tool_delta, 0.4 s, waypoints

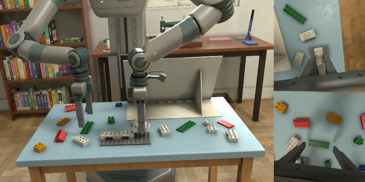R -238 507 1041, 0 100 0, 12 0 99, 109. L -5 499 938, 0 100 0, -2 0 -100, 31. Base. Camera 557, -2 36 93, 100 5 0

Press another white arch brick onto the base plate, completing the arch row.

R500500500 L500500519500500500490 B500500500
